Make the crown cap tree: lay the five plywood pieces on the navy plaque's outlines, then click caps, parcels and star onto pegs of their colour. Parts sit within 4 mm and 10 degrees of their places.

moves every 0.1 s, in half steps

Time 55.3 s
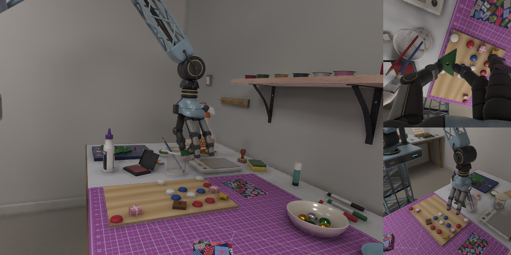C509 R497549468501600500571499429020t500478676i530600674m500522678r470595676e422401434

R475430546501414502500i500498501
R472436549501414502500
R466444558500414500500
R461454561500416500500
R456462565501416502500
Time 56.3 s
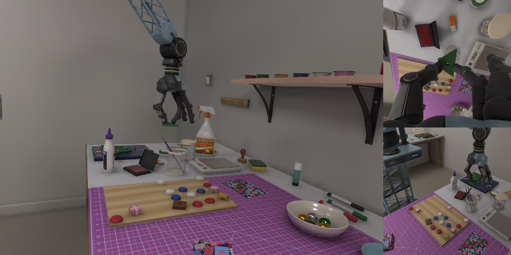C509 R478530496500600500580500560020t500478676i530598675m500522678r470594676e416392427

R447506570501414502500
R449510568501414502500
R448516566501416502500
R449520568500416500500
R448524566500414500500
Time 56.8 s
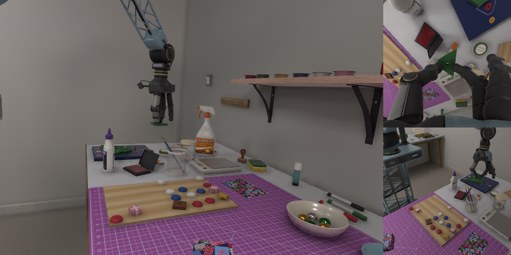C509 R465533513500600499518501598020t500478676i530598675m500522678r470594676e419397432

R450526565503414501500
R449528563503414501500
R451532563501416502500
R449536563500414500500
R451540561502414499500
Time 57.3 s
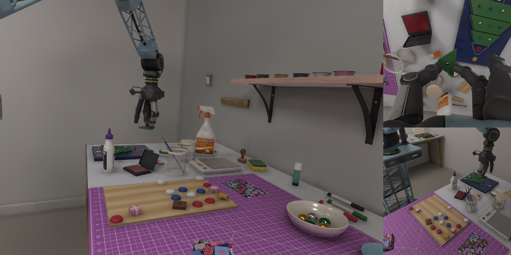C509 R451542531500600499440501580020t500478676i530598675m500522678r470594676e424406439

R452542558503414501500
R454542558503416501500
R456546559500416500500
R454548558500414500500
R455550555502414499500
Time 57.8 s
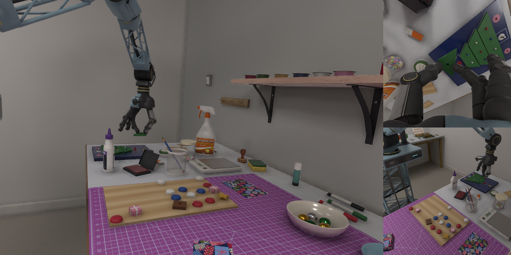C509 R440553546500600499402500518020t500478676i530598675m500522678r470594676e429420448

R458554552503414501500
R461554549503420501500
R466554545500430500500
R472548537502450499500
R477540527502470499500
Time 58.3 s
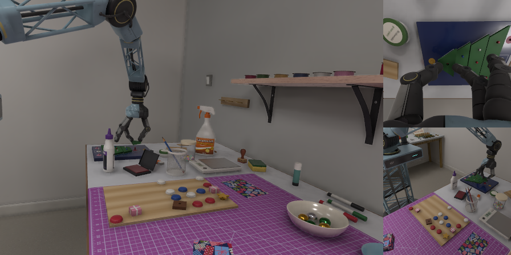C509 R431566557500600499408500461020t500478676i530598675m500522678r470594676e431435457

R487528517502486499500
R492520509
R497510505
hold
hold
hold
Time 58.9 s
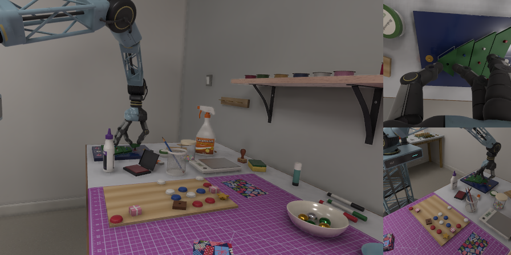C509 R430569558500600500410500457020t500478676i530598675m500522678r470594676e430439460

hold
R503500501
R503504503
R503508503
R500512500
R499512498
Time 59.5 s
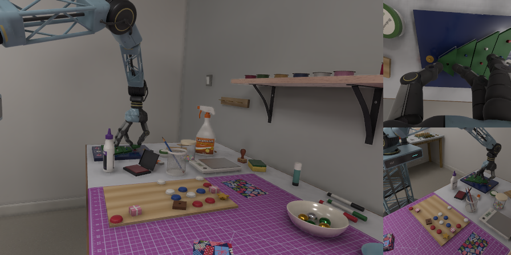C509 R430571559500600500410500457020t500478676i530598675m500522678r470594676e431441461

R499512498
R500512500
R500512500
R500512500
R500512500
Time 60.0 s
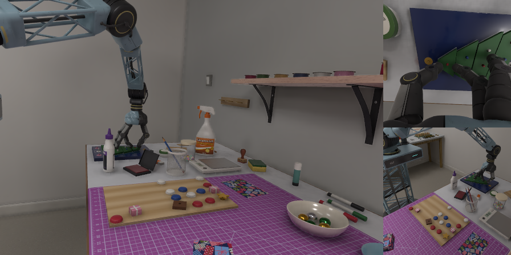C509 R430574559500600500410500457020t500478676i530598675m500522678r470595676e431442462

R500508500
R500506500
R500500500
hold
hold
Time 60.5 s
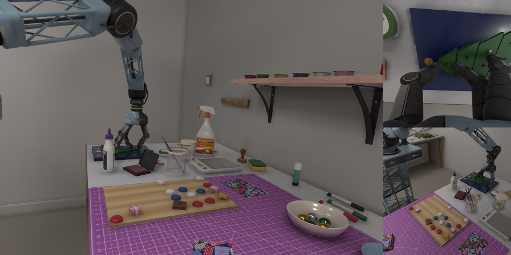C509 R430575559500600500410500457020t500478676i530598675m500522678r470596676e431443461

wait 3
Rm500484494r500500501
Rt500506497i500508495m500489496r500506497
Rt500500499i500520487m500497499r500517490
Rt500496500i500520487m500501500r500523485
R500498500500500500500i500517488r500518488
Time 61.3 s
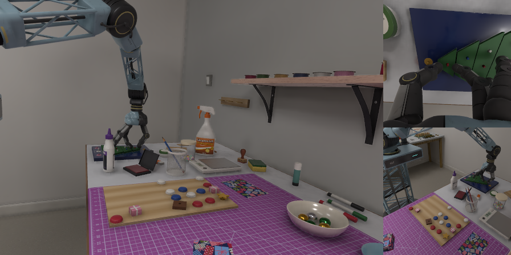C509 R430575559500600500410500457021t500478676i530614666m500522678r470609668e431443462

Ri500511491m500502500r500513491
R499496498r500508494
R499488498r500506495
R503476495
R506460487r500501499
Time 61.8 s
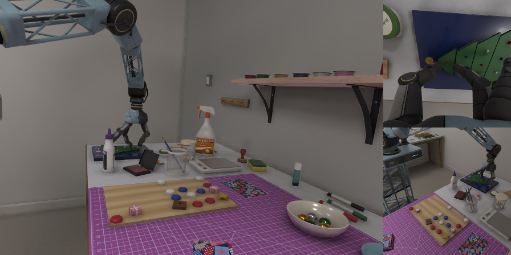C509 R430572558500600500410500457026t500475676i530624657m500524678r470624657e431441461

R511446475
R518432460500504500500
R526424445500506500500
R532422432500508500500
R537424420498508501500
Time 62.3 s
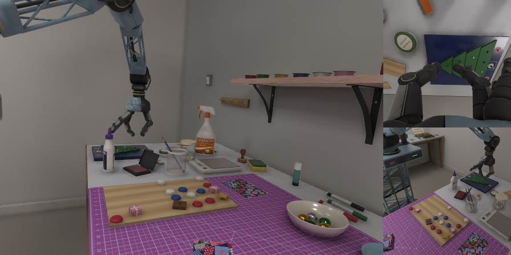C509 R435556548501600501408501460026t500475676i530624657m500524678r470625657e433426449

R539428413498510501500
R541434408499510503500
R542442406499510503500
R546448403498508501500
R545456401498508501500
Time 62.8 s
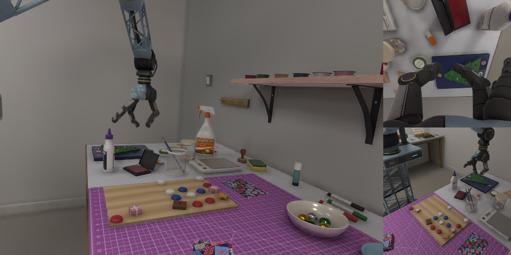C509 R447539523501600501405501468026t500475676i530624657m500524678r470625657e435408429

R546460398498508501500
R547468396498510501500
R549474395498510501500
R547480394498510501500
R549486393498510501500
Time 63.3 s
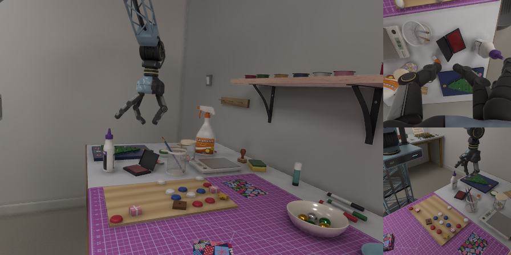C509 R458532497500600500403500476026t500475676i530624657m500524678r470625657e434396409

R549492393500508500500
R549500393500508500500
R549506393498510501500
R549514393498510501500
R547520396498510501500
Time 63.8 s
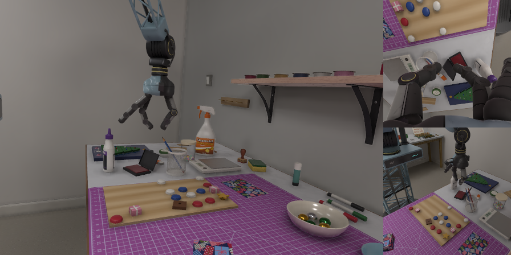C509 R471534471500600500401500484026t500475676i530624657m500524678r470625657e434390392

R547526396500508500500
R546532398500508500500
R546540398500510500500
R545546401498510501500
R542552404498510501500
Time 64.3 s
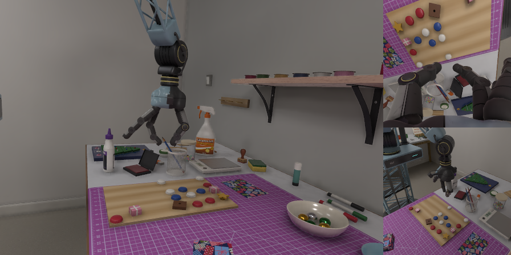C509 R482543445500600500400500491026t500475676i530624657m500524678r470625657e437391379

R541558408500508500500
R540564411500508500500
R539570413500510500500
R537574420499510498500
R531576429499508498500
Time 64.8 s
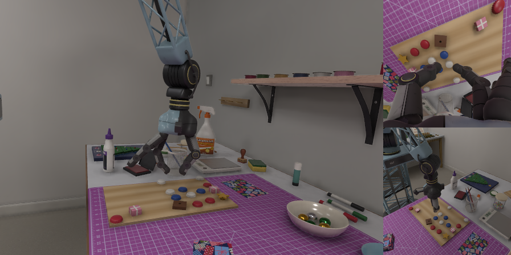C509 R492560424500600500400500499026t500475676i530624657m500524678r470625657e446398371

R526572439499506498500
R520562453
R515550468499504498500
R510534480
R505520490
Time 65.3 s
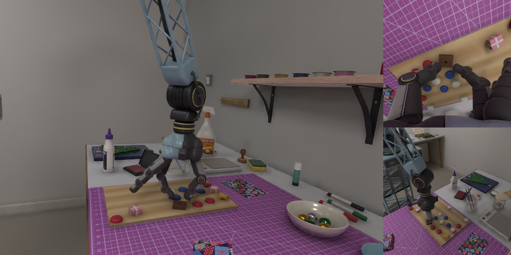C509 R497574415500600500400500502026t500475676i530624657m500524678r470625657e454407368

R501508496
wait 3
Rt500501500m500499500
Rt500502499m500497499
Rt500501500m500499500
R500502500t500502499m500497499
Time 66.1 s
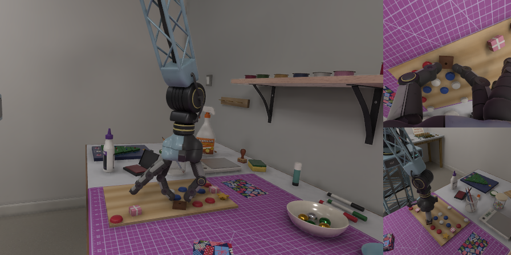C509 R497574414500600500400500502023t500476676i530624657m500522678r470625657e454407369

R499506498t500504499i500497503m500493498r500497503
R499510498t500507498i500493506m500489496r500493506
R500512500t500499501i500500501m500502501r500498502
R500512500t500498501i500502498m500505502r500502498
R500512500
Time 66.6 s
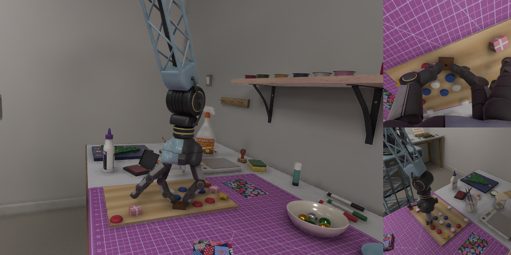C509 R497576414500600500400500502017t500478675i530623658m500518676r470623659e455409370

R500500500
Rm500505502r500503497
Rm500505502r500504496
Rm500505502
Rm500503501
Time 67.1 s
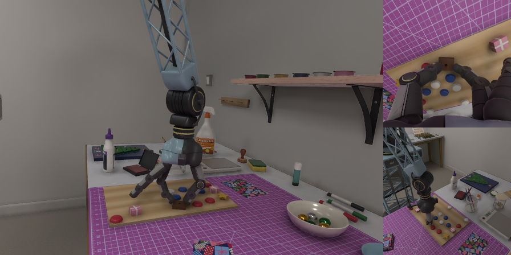C509 R497577414500600500400500502023t500477676i530624657m500523678r470622660e456409370

Rm500499500r500504496
R499498498t500501500r500503497
Rt500504500m500494499
hold
Rt500504500m500494500
Rt500504500m500495500
Rt500501499m500498499
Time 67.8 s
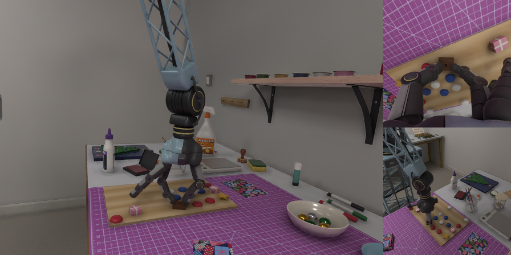C509 R497576414500600500400500502015t500480676i530624657m500518679r470621660e455409370

Rt500504498i500497503m500493496r500501499
Rt500508496i500493506m500487494r500497502
Rt500509496m500486494r500493505
R500494500i500492506r500493506
R500486500i500492506r500495503
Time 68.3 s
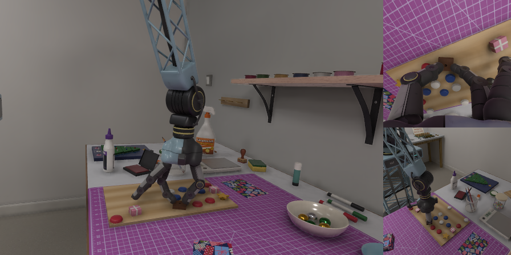C509 R497576414500600500400500502015t500479676i530617663m500518678r470611668e455408369

R497474505i500492506r500498501
R492464509i500492505r500498502
R485452518501502502500i500492505r500493504
R478440524501504502500i500492505r500494504
R470430537500510500500i500492505r500499501
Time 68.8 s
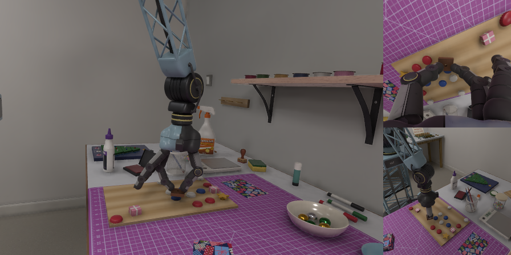C509 R494566417500600500400500504015t500479676i530605671m500518678r470602674e450402368

R461422549500514500500i500493504
R451420561500518500500
R446420564498520501500
R439424571499520503500
R437428578501520502500i500498501
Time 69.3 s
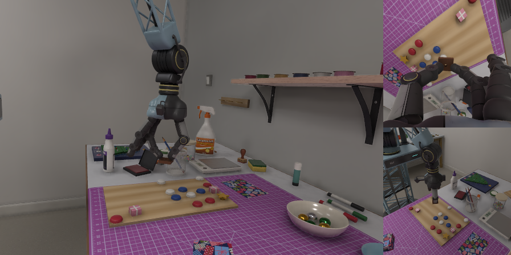C509 R482547432501600500402501519015t500479675i530599675m500518678r470606672e434388375

R435436578501520502500
R434440579500522500500
R430448582500520500500
R429452585501520502500
R427460585501520502500
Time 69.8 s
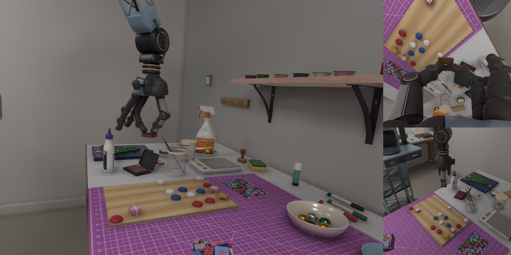C509 R464532452501600500407501536015t500479675i530597676m500518678r470606672e420380385

R428464589501522502500
R425474590500520500500
R425478592500520500500
R423488591501520502500
R421492592501520502500
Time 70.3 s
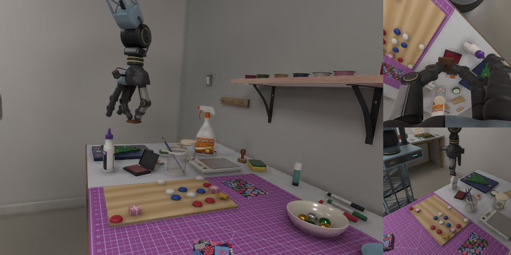C509 R445526474500600500415501553015t500479675i530597676m500518678r470606672e411377397

R423502591500520500500
R423508591500520500500
R425516590500520500500
R425522590501520502500
R424530589503520501500
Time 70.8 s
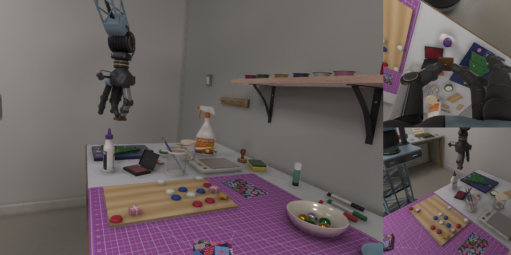C509 R426528497500600499426501567015t500479675i530597676m500518678r470606672e408381414

R426538588502520499500
R429544585502520499500
R430552582500520500500
R434560579502520499500
R435566576502520499500
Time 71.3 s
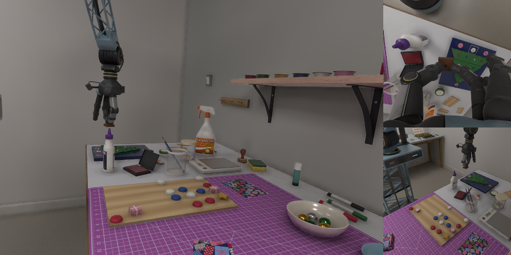C509 R408540518500600499439501579015t500479675i530597676m500518678r470606672e405391435

R438572573502520499500
R442578568502520499500
R449580561502520499500
R454578553502518499500
R463570542502514499500
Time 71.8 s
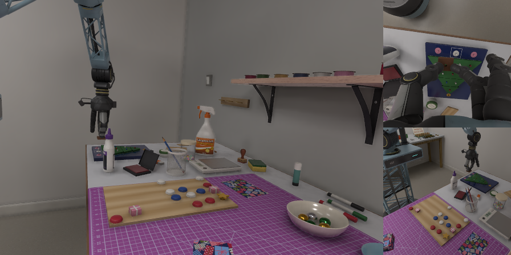C509 R394559534500600499454501589015t500479675i530597676m500518678r470606672e399406456

R473560532502508499500
R484542520
R491526511
R497512503
hold
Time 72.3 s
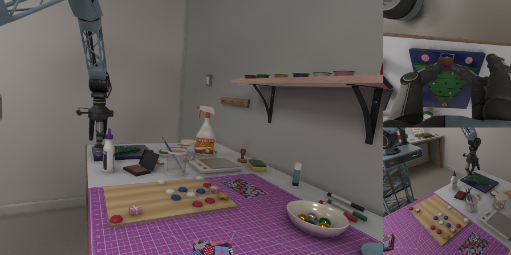C509 R389569539500600499457501590015t500479675i530597676m500518678r470606672e396413463

hold
hold
R500500500
R497504503
R497508503
R497510503500502500500
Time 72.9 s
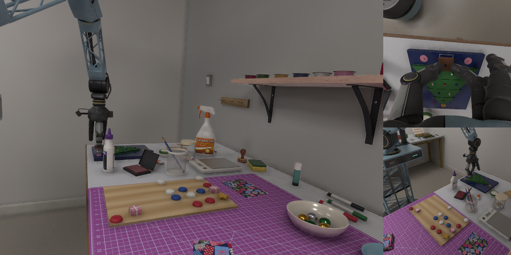C509 R389570540500600500457500590015t500479675i530597676m500518678r470606672e396414464

R500512500
R500512500
R499512498
R500510500
R501512497
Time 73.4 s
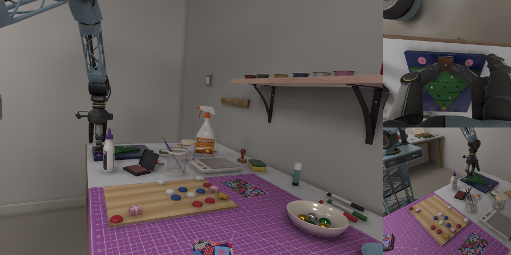C509 R389573540500600500458500591015t500479675i530597676m500518678r470606672e396416466

R502512499
R500512500
R500508500
hold
R500500500
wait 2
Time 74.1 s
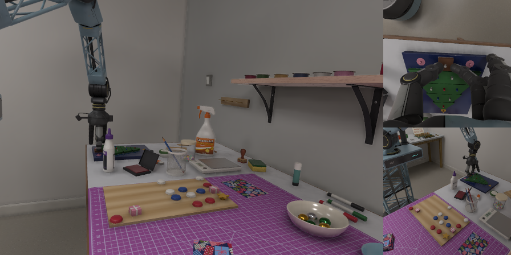C509 R389575540500600500458500591015t500479675i530597676m500518678r470606672e396417467

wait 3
R501500497t500510497
Rt500507498i500505497m500490496r500505496
Rt500501499i500515491m500497498r500510493
Rt500497500i500525483m500503500r500517487
R500500500t500496500i500520486m500504500r500517487
